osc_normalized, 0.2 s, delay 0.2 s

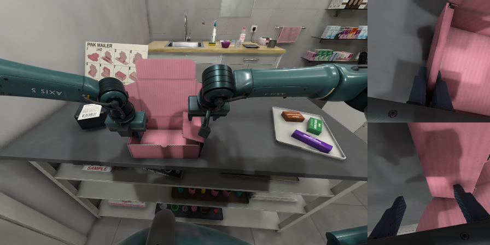R 483 -123 110, 56 -6 -82, 11 99 1, 75. L 483 119 41, 25 -3 -97, -12 -99 0, 9. Camera 114 -10 393, 77 -10 -63, -12 -99 0

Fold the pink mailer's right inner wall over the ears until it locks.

[0.002, 0.002, -0.004, 0.000, 0.000, 0.000, -0.36, 0.000, 0.000, 0.000, 0.000, 0.000, 0.000, 1.00]
